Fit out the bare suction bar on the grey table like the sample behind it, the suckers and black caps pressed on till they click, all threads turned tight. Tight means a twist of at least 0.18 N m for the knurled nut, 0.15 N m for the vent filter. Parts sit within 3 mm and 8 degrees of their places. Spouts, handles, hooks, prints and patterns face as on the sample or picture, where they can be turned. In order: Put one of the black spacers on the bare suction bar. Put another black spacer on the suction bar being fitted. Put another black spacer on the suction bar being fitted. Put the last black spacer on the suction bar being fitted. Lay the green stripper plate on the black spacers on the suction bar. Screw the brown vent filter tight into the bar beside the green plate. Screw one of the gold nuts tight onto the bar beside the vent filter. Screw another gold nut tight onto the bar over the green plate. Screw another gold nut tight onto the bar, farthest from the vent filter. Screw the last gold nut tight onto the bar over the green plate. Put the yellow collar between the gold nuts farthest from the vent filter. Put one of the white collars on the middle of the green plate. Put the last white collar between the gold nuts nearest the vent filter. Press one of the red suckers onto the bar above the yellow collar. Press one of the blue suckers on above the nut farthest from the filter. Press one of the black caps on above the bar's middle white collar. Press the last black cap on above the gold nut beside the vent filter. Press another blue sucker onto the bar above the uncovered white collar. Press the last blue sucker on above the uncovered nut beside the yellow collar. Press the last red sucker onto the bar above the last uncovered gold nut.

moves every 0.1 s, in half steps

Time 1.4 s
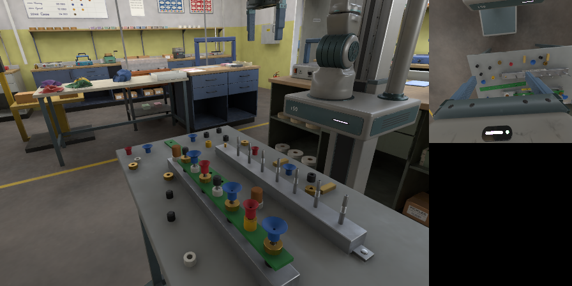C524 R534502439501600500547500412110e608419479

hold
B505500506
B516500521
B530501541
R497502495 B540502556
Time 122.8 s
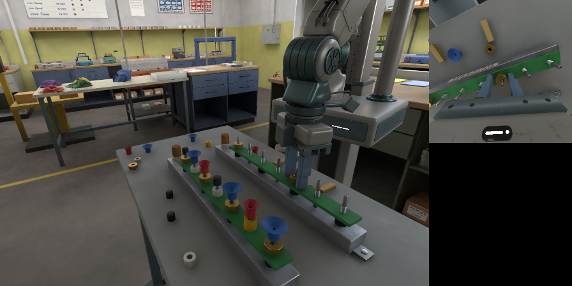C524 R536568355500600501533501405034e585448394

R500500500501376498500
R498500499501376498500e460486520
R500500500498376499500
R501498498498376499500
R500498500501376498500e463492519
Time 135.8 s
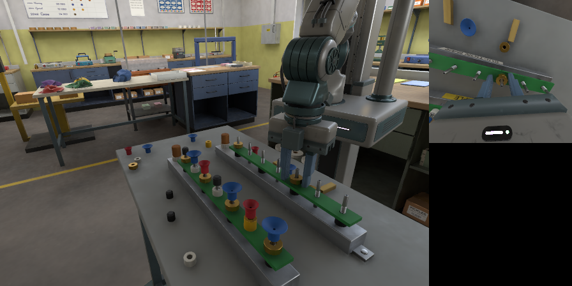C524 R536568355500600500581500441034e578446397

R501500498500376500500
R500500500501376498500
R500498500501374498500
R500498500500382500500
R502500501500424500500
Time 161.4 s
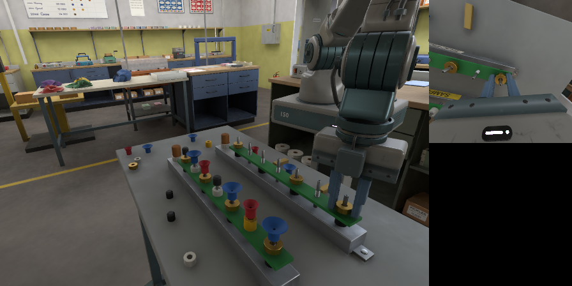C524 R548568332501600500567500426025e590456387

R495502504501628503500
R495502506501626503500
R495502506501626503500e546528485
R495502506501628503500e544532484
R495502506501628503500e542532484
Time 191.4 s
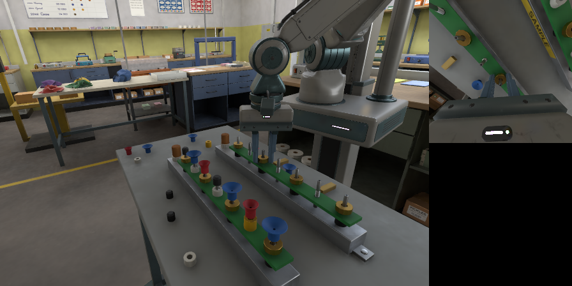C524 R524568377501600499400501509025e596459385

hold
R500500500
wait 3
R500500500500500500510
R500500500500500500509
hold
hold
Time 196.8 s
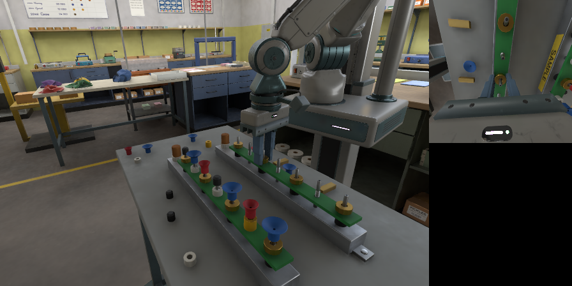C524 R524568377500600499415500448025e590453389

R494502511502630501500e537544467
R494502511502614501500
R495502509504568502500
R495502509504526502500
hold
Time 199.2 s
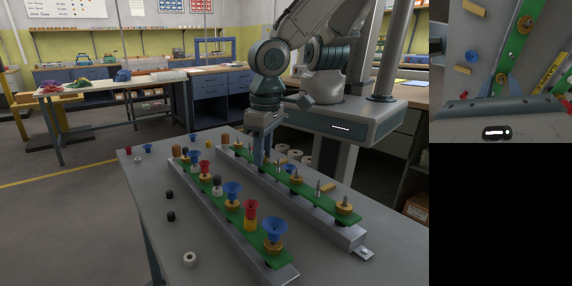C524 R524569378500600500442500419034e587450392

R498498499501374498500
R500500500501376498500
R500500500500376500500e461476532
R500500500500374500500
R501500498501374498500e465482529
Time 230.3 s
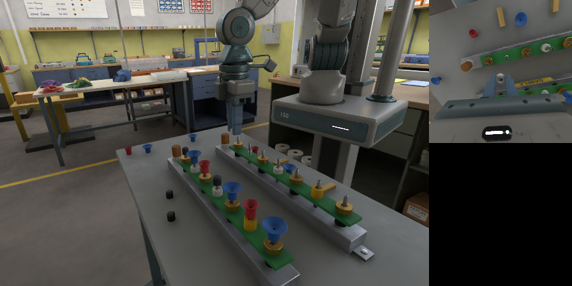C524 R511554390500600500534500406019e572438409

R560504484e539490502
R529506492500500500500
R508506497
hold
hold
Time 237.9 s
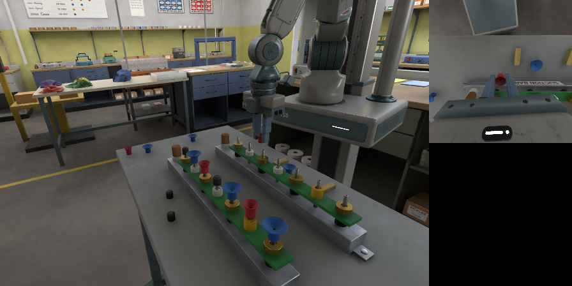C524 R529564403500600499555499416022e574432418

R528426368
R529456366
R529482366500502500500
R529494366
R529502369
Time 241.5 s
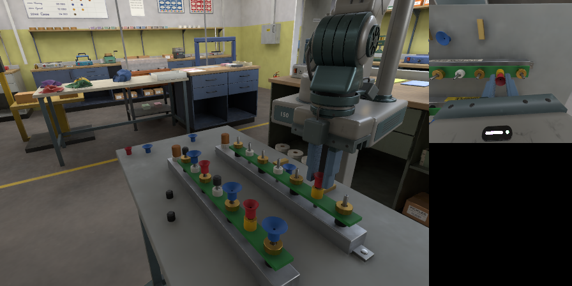C524 R542562343499600498554499416021e590449393

R499504497
hold
R498504499500500500500
hold
hold
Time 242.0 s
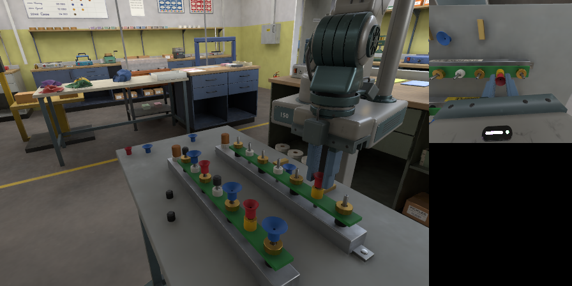C524 R542562343500600499554500416021e590449394

R500500500
R500498500
hold
hold
R500496500500500500511
hold
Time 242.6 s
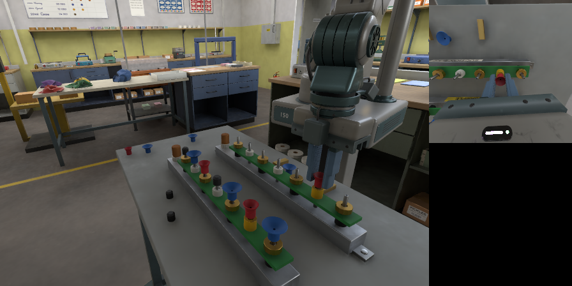C524 R542562343499600499554500416021e590448394

hold
R499500502
R500494500
R500478500
R501472507500498500500
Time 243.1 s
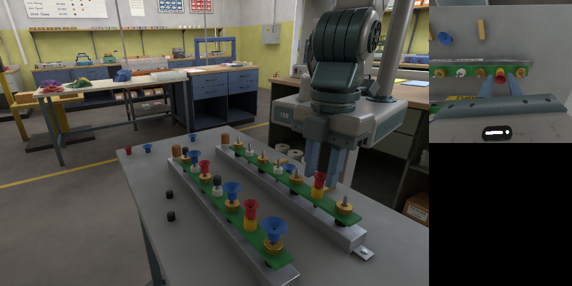C524 R542559343499600499554500416032e590447395

R500480522500494500500
R499492554500484500514
R499496589500472500500
R500506622502464501500
R501520638503460499500
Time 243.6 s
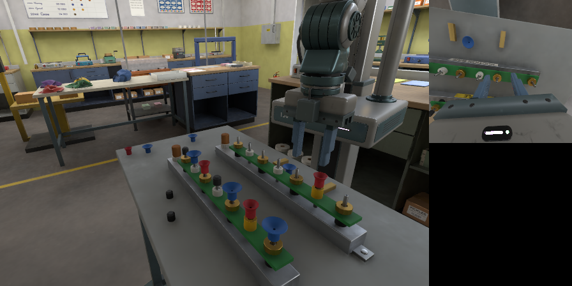C524 R542557360499600499568500426046e588438405

R501542633503460499500
R501564620501464498500e458490521
R502566589500474500500
R501550550502486501500
R500526518
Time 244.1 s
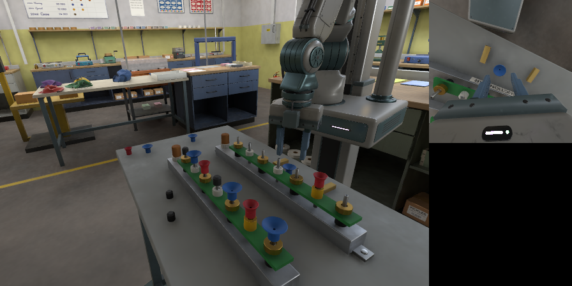C524 R543570385500600499585500447046e578435411

R500510504
hold
hold
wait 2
R500510500
R501520498501498498500
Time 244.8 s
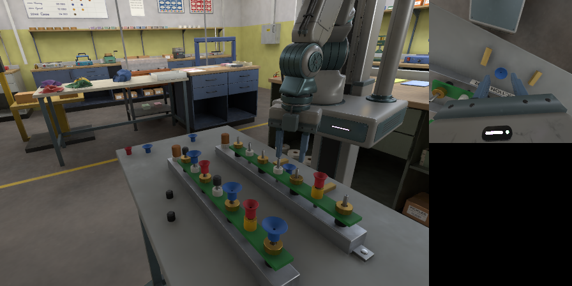C524 R543572386499600500585500447046e577436410

R501532498
R501536498
R500534500
R500528500
R500518500
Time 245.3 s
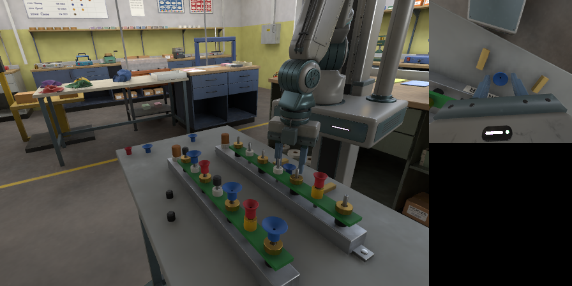C524 R543580385500600500585500448046e572441405

hold
R500502500
hold
R500500500498500499483
hold
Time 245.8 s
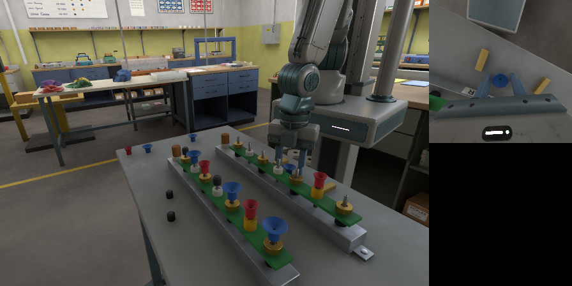C524 R543581385501600500585499448032e571442404

hold
hold
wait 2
R501484494
R503462481
R505426446500498500500
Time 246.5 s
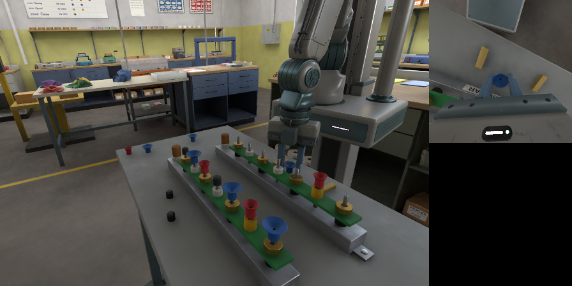C524 R543579385501600499585499447032e573440406

R508400410
R511390378502496501500
R515400362502494501500
R515434353e535526462
R516468355500496500500e522546439
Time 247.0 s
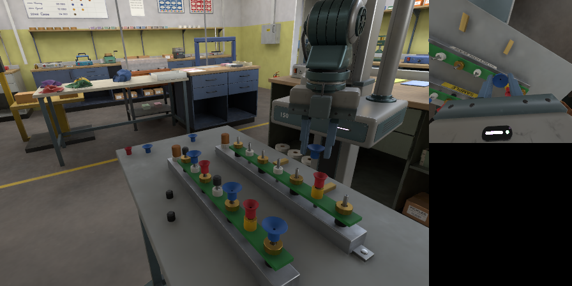C524 R546554355500600500587500451032e588438406

R516494369498496499500
R512502389498496499500
R507506429
R502508465
R503506490
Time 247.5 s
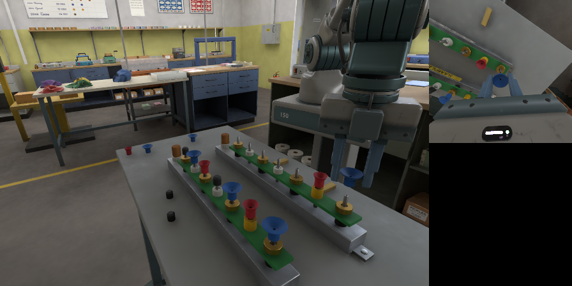C524 R548554331501600500588500453032e589449393

hold
hold
hold
hold
R499506502499500502500
R500512504
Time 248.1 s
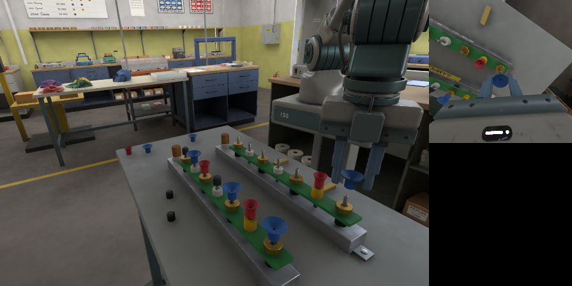C524 R548554331500600500588500452032e589449393

R500518504
R501520503
R499520502
R500518500499500502490
R500516500
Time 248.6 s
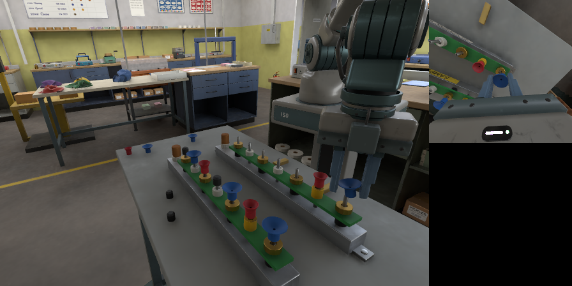C524 R548559331499600499588500452031e589450392

R502518501
R502526501
R502532501501500498500
R502540501
R502546501
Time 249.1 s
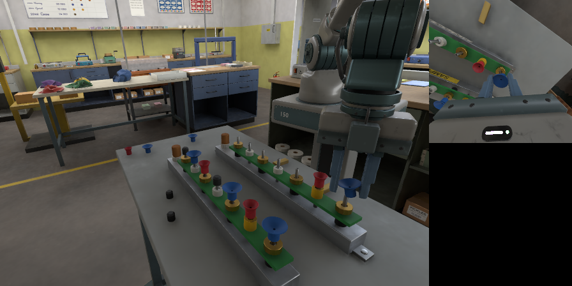C524 R548559332498600498588500452030e589450392

R502548501
R505548498
hold
R507548499
hold
R507548499504498497504
hold
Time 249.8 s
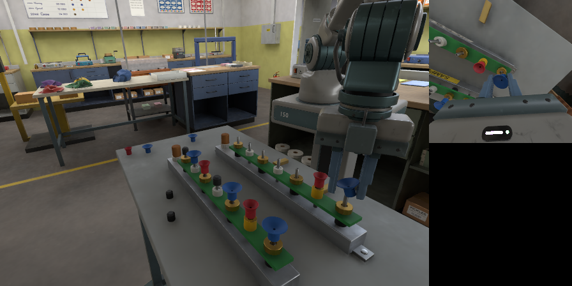C524 R548559332498600498588500452029e588451392

hold
R505532498
R505518498
R505494498
R505472498
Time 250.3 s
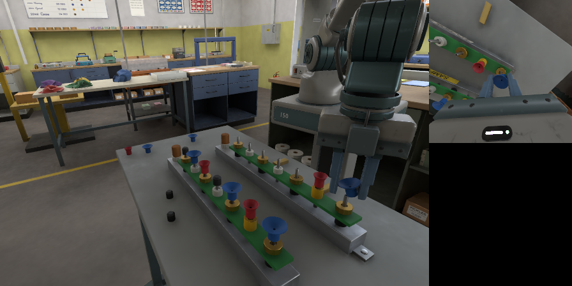C524 R548559331500600499588500453030e588451392

R503460499e511484513
R499466502e511486510
R500484500
hold
hold
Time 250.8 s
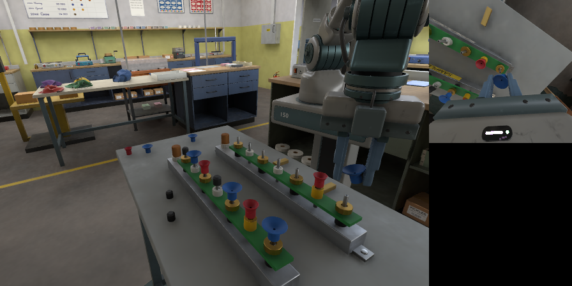C524 R549553332500600499588500453030e590448394

hold
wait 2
R500502500501502503500
R497506501505500512500
R496510503510500523500
R496512503514500530500
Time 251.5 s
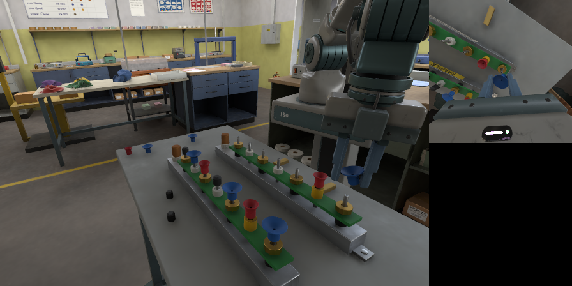C524 R548554332495600502588505453030e593449393

R495510502514500530500
R493510501513498527500
R495510502511498522500
R496512503510500516500
R497512501505500512500
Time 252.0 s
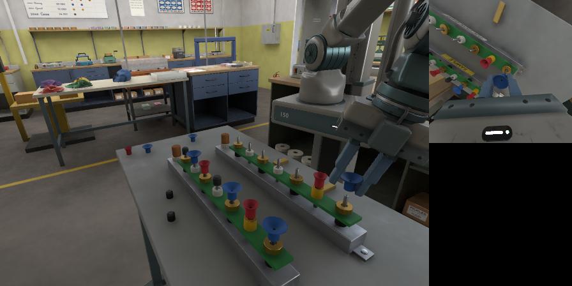C524 R547557332472595513584531455029e604456388

R497512501503500508500
R499512502
R501512503
R502514501
R500512500
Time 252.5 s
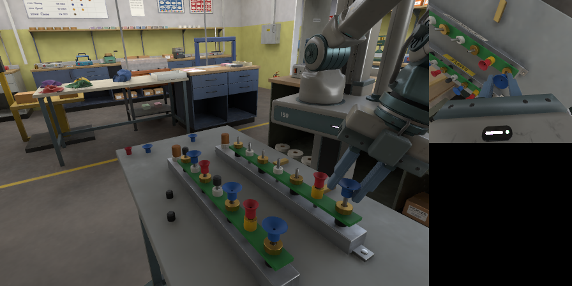C524 R547560332468594515583535456029e606459387

R500512500
R500512500
R500512500
R500512500
R498516499
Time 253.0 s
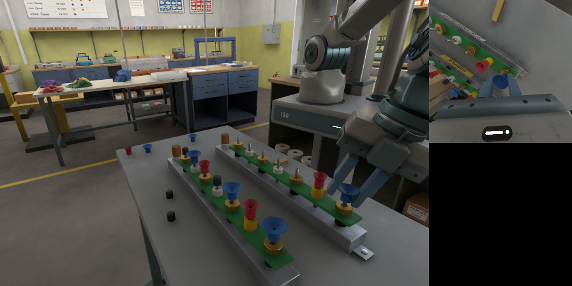C524 R547562332468594515583535456029e606460386

R498520499
R498526499
R500530500
R500536500
R500540500
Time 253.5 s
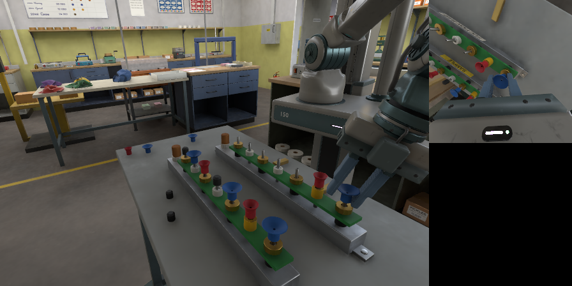C524 R547562332468593514582535456029e606460385

R498544499
R498548499
R498504495
R499504497
hold
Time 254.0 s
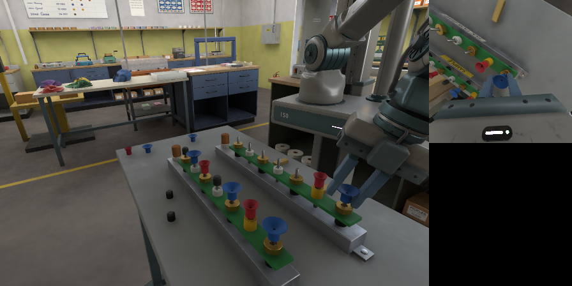C524 R547562332468594516583535456029e606460386

hold
hold
hold
R498502499
R500498500
hold
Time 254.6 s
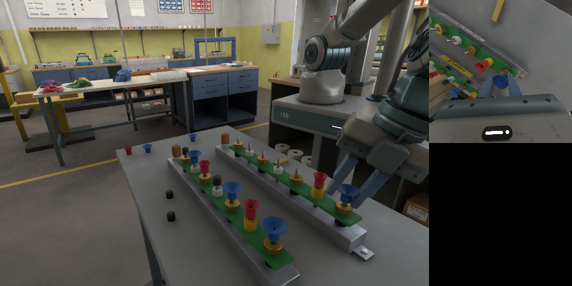C524 R547562332468594515583535456029e606460386

hold
R500498500500500500512
hold
hold
hold
R500490500
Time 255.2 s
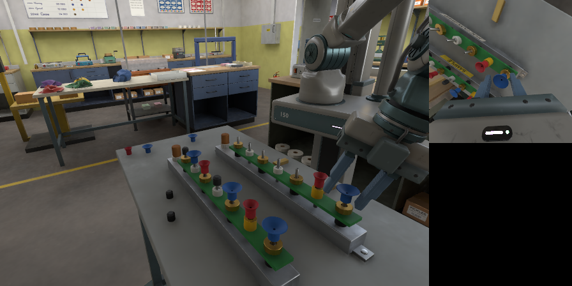C524 R547562332468594515583535456041e606460386

R500474500
R498462499
R495462502
R477472506499502497500
R443482514497506494500
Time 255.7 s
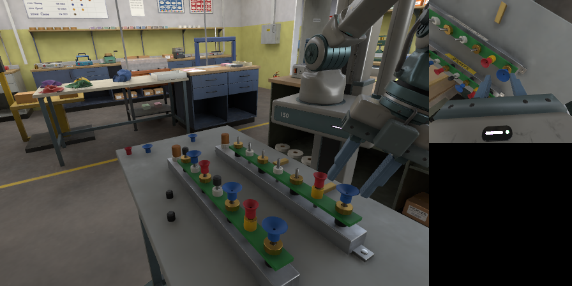C524 R546555332469594515583534456041e605456388

R408494520494508490488
R383502521493510487500
R371502523492512485500
R365502527490512484500e392512496
R366502525490512484500
